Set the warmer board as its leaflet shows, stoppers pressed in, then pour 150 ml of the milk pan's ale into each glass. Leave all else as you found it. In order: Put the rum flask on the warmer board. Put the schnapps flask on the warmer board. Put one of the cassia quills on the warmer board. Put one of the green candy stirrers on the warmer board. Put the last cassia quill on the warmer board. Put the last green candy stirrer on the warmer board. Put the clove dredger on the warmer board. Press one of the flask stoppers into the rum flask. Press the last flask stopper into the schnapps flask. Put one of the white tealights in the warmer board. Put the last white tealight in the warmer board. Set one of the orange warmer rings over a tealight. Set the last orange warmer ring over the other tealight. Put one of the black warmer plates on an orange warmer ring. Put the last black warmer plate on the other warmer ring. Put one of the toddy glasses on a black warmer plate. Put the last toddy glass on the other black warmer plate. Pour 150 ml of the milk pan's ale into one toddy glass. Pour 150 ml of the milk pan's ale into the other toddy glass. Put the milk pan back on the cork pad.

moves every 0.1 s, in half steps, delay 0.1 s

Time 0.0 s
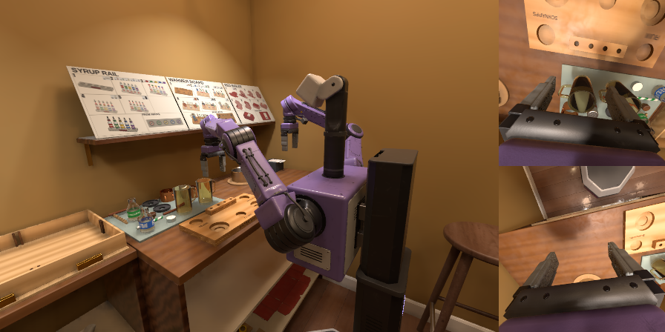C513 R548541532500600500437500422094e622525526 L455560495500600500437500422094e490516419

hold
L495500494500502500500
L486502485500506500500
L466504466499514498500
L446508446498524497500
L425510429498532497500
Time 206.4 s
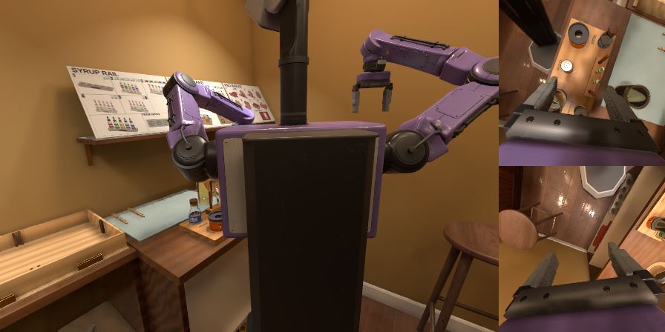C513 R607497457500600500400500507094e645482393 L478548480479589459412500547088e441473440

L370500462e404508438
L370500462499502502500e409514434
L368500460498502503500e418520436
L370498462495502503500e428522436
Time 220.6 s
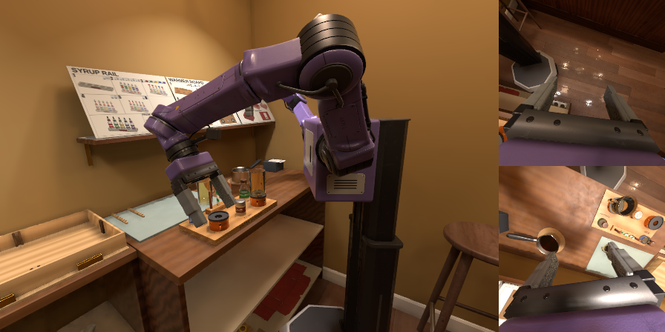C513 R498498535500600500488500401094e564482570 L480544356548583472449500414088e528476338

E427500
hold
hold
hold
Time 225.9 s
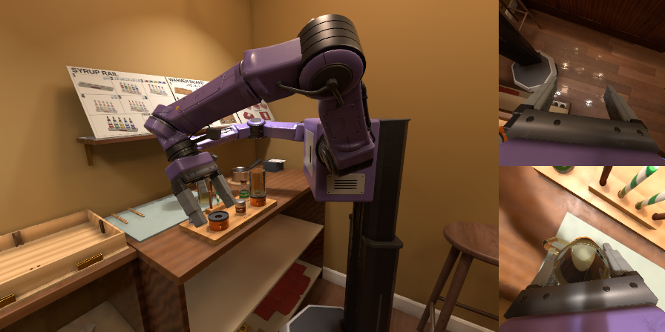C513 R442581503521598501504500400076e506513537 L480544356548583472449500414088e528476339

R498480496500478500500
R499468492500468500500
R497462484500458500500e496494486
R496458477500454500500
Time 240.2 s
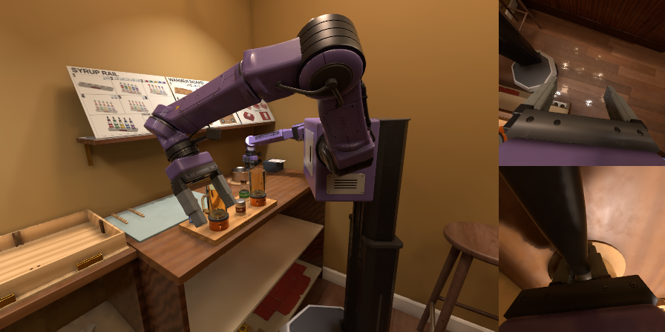C513 R493596610491599488579500439028e572523582 L480544356548583472449500414088e528476338

R501482497501492502500
R502476490501488502500
R502468475499484503500
R503462459499480503500
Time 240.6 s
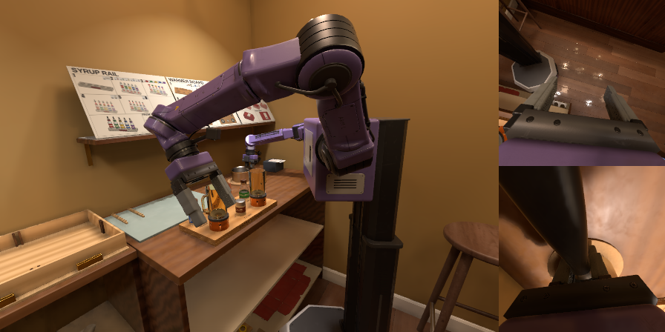C513 R494594610491599488582501442029e573523582 L480544356548583472449500414088e528476338

R503452439495476504500
R505442423495474504500
R504438411495472504500
R502436403496470506500
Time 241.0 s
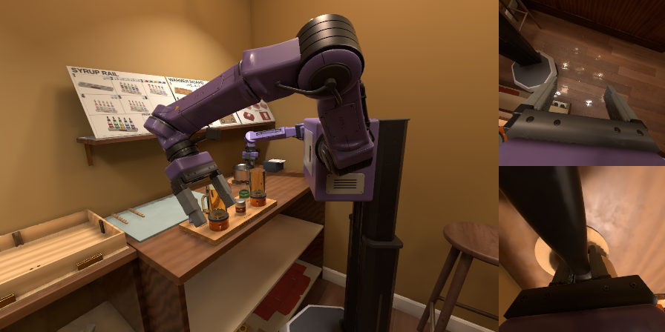C513 R494587600492599487589502454029e577521582 L480544356548583472449500414088e528476338

R500436399495470504500
R496436399494468505500
R494436400494468505500
R491436399494468505500
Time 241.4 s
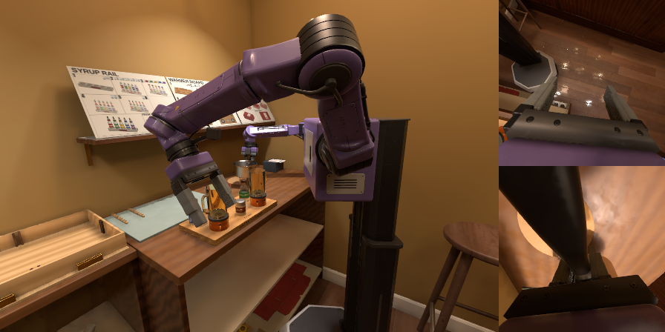C513 R494577584492599485596503472028e581520581 L480544356548583472449500414088e528476338

R491436399495470504500
R490436399495470504500
R489438398494468505500
R487438398494468505500
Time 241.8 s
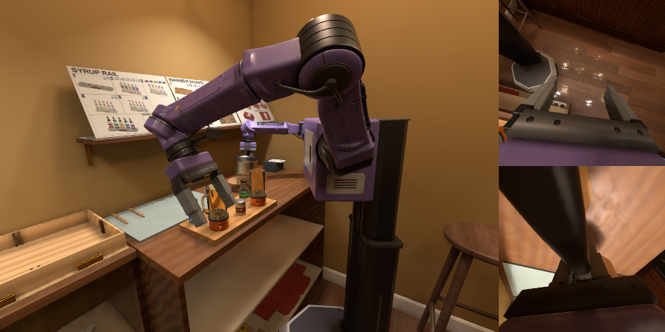C513 R492567567493598483599505489028e580520581 L480544356548583472449500414088e528476338

R485440399494468505500
R484440397495468504500
R484442397495466504500
R485446395495466502500e439500497 Le500502500
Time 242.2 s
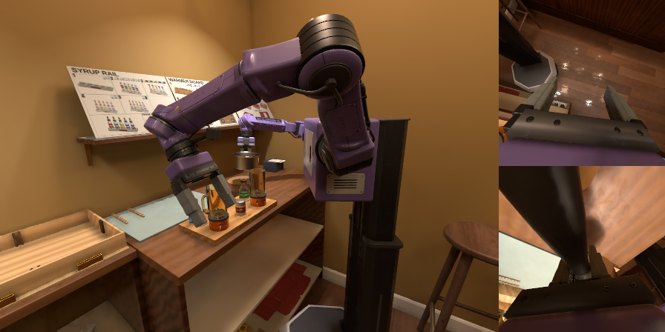C513 R489558551494598481599508508028e574520582 L480544356548583472449500414088e528476338

R485450395493466503500e434502495
R485454393493466503500
R483458394493466503500
R483462394494466505500
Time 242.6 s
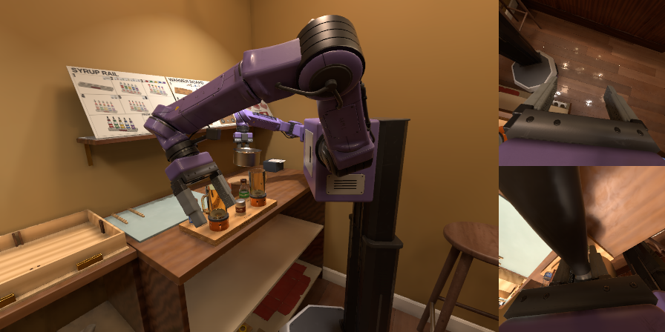C513 R486551533496598478595510528028e563519581 L480545356548583472449500414088e528476338

R484468391493466503500
R485474388495468502500e419498475
R485480388495468502500
R485488388495468502500
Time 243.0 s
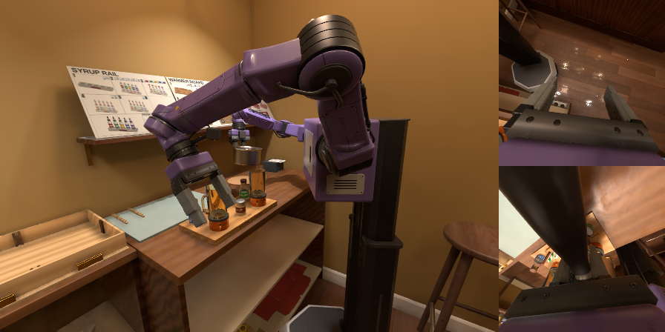C513 R483546515498597476588513546028e549518578 L480544356548583472449500414088e528476338

R485494395493468503500
R488498405493472503500
R490500419495476502500e443512466
R493502435496482500500e454512470
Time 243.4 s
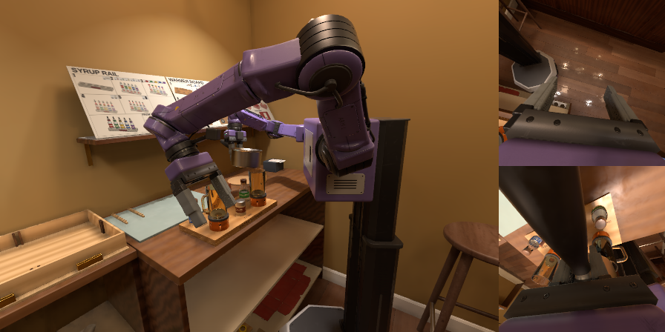C513 R480546498500597475578516561028e536518572 L480545356548583472449500414088e528476338

R495502454496488500500e469510479
R496502471
R500498485497496499500
hold
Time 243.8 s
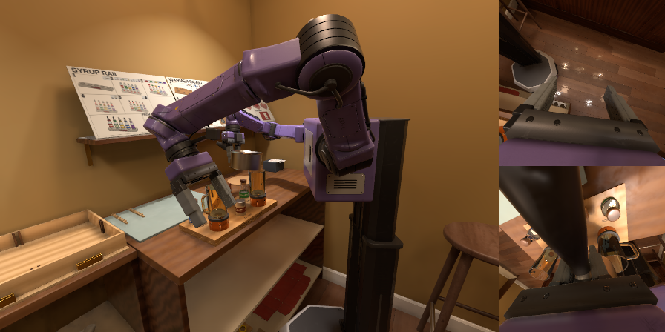C513 R479547490501597474573517566028e529519567 L480545356548583472449500414088e528476338

hold
R502496499497500497500
R502496499496500495500
hold
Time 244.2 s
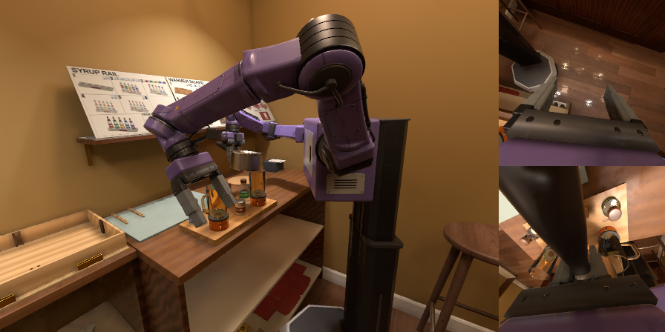C513 R479547490501597474573517566028e528519567 L480545356548583472449500414088e528476338

hold
R502494499497500497500
hold
R500494500494500501500
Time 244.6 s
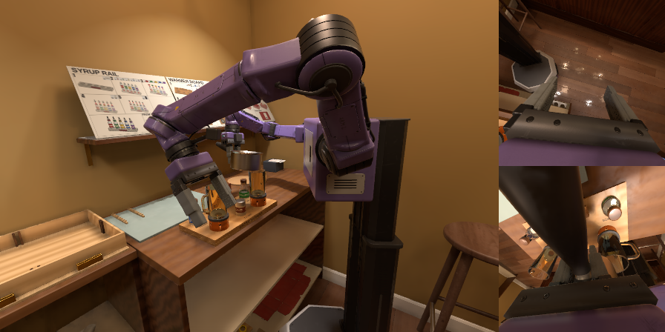C513 R479547490502596473573517566028e528519567 L480545356548583472449500414088e528476338

R498492496492500506500
R496490495486500513500
R497488493480500518500
R495486494476500520500
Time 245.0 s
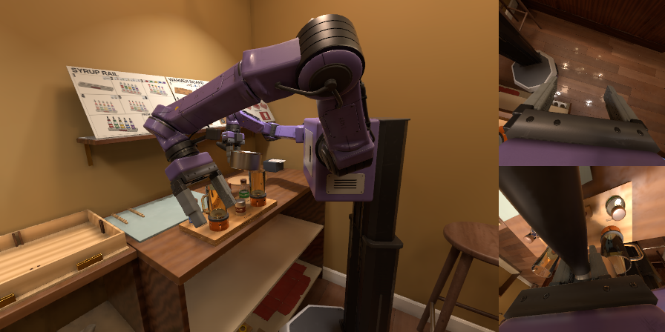C513 R478547489497595469572524565028e530520568 L480545356548583472449500414088e528476338

R498488495474500520500
R498488496478500519500
R499490498481500515500
R499490498487500510500
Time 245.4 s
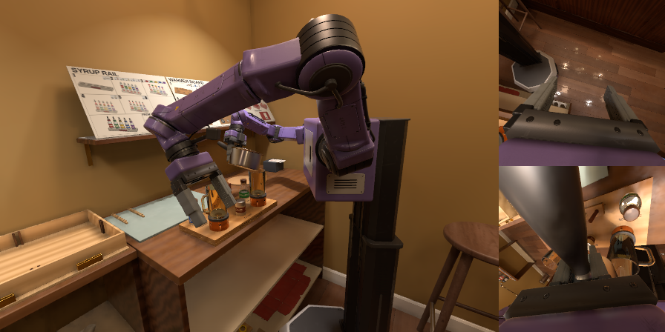C513 R477545488484589458568541561029e536524572 L480545356548583472449500414088e528476338

R501490497490500507500
R501490497491500504500
R502490499493500503500
R502492499493500503500
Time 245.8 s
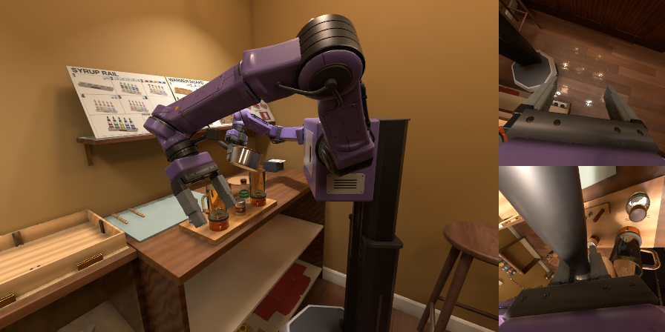C513 R477545488480586453565547559029e539525573 L480545356548583472449500414088e528476338

hold
hold
hold
hold
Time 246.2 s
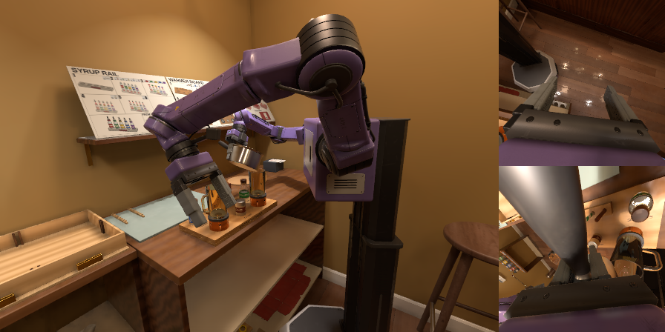C513 R477544488478585452564550558028e541526574 L480545356548583472449500414088e528476338

R503494501495500498500
hold
hold
R502494499497500499500
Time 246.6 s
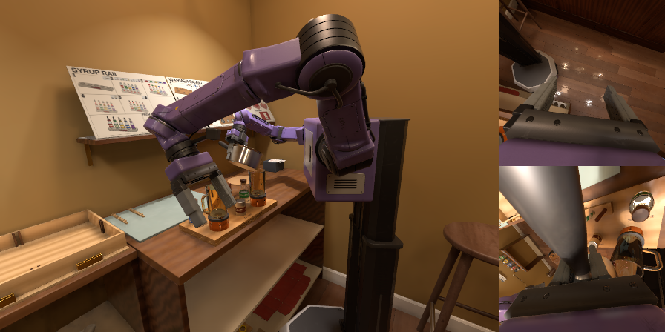C513 R477544488478584451564550558028e541526574 L480545356548583472449500414088e528476338

hold
R502494499497500499500
hold
hold
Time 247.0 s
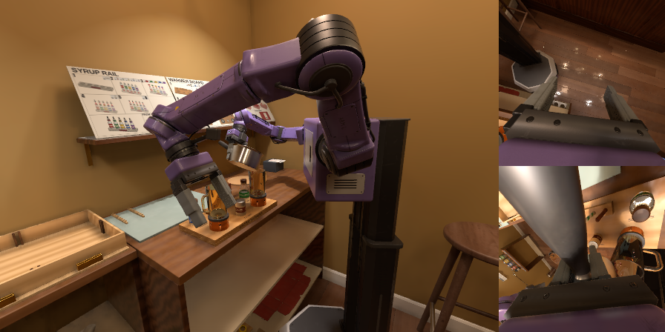C513 R477544488477584451564551558028e541526574 L480545356548583472449500414088e528476338

R504494498496500500500
hold
hold
hold
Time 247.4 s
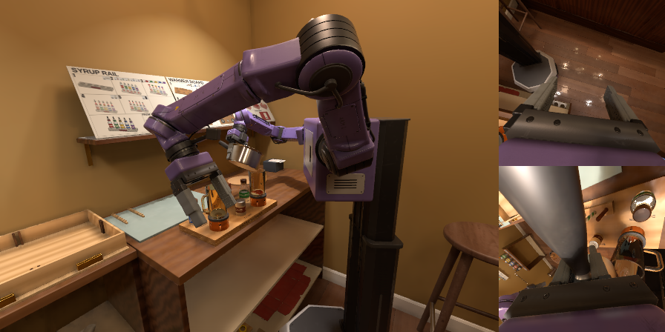C513 R477544488477584450564552557028e542526575 L480545356548583472449500414088e528476338

hold
R503494501497500499500
hold
hold
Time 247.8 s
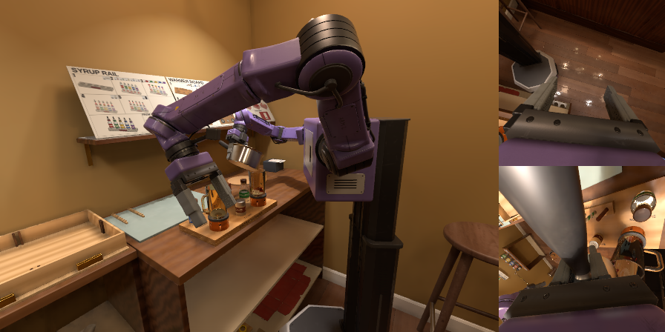C513 R477544488476583450563552557028e542526575 L480545356548583472449500414088e528476338

hold
R502496499497500499500
R500496500496500500500
hold
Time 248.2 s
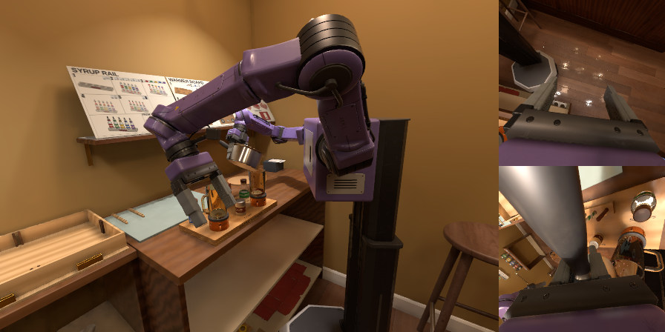C513 R477544488476583450563553557028e542526575 L480545356548583472449500414088e528476338

R502494499
hold
hold
R502496499497500499500
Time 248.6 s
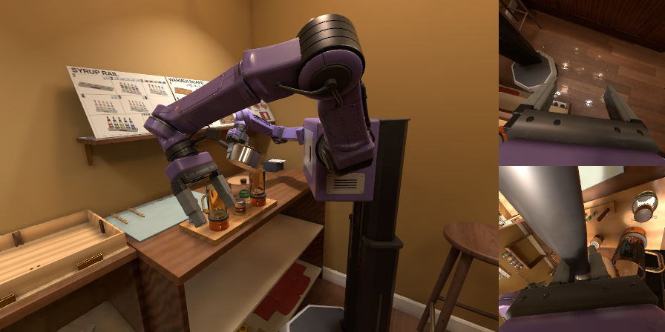C513 R477543488475583449563553557028e543526575 L480545356548583472449500414088e528476338

hold
R503496501
hold
hold
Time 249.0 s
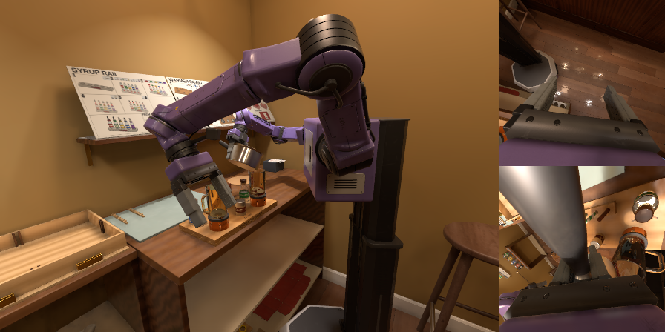C513 R477544488475582449562554557028e543526575 L480545356548583472449500414088e528476338

hold
hold
hold
hold
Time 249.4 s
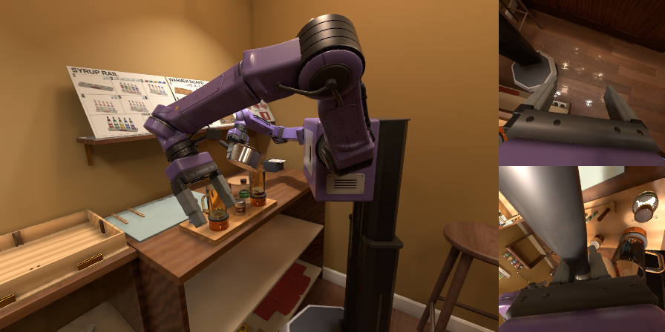C513 R477544488475582449562554557028e543526575 L480545356548583472449500414088e528476338

R504496498
hold
hold
hold
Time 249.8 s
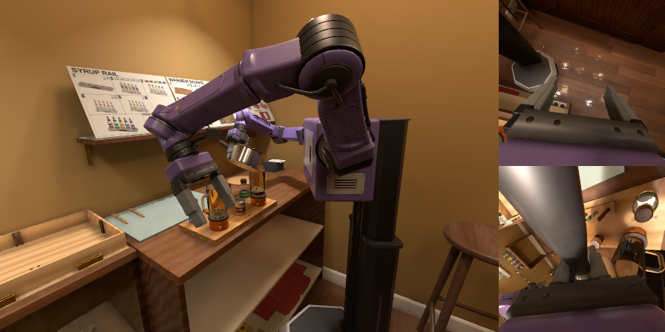C513 R477544488475582449562554557028e543526575 L480545356548583472449500414088e528476338

hold
hold
hold
hold
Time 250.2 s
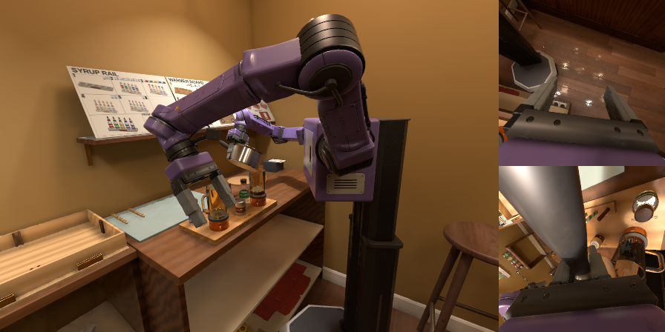C513 R477544488475582449562554557028e543526575 L480545356548583472449500414088e528476338

R503496501496500500500
hold
hold
hold
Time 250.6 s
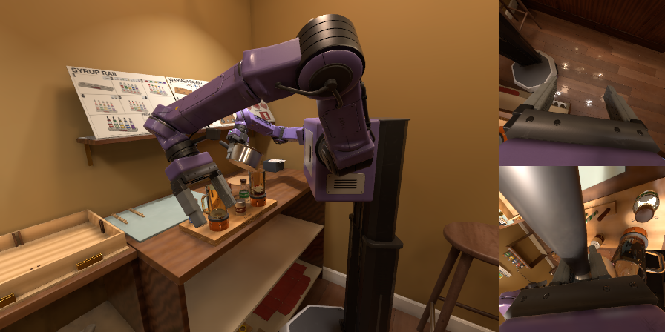C513 R477544488474582449562555556028e544526575 L480545356548583472449500414088e528476338

R502494499
hold
R502494499497500499500
hold
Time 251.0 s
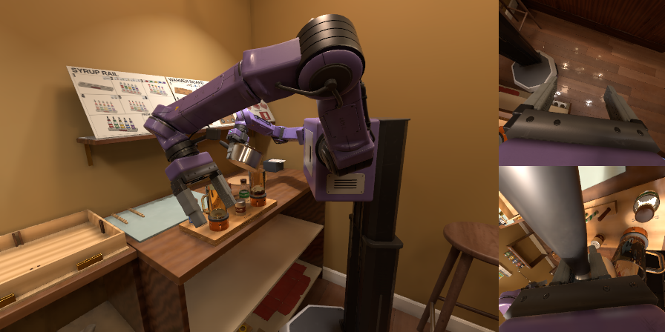C513 R477543488474582448562555556028e544526575 L480545356548583472449500414088e528476338

R502494499496500500500
hold
hold
hold
